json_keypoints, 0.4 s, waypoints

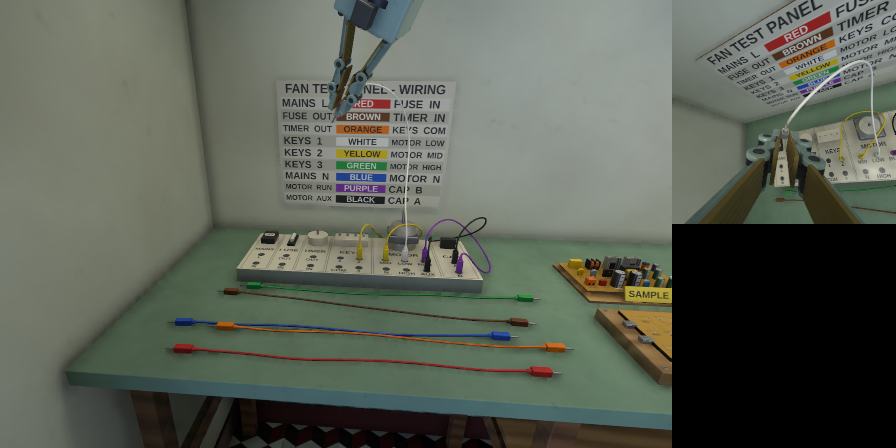R 415 -776 381, 34 -48 -81, -85 22 -49, 11. Base. Camera 361 2 416, 8 -93 -36, -100 -8 1
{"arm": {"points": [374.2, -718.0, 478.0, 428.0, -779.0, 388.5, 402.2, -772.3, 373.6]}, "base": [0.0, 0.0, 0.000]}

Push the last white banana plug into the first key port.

{"arm": {"points": [383.3, -784.8, 417.3, 410.8, -851.6, 320.9, 391.5, -849.6, 316.1]}, "base": [-0.2, 0.0, 0.000]}
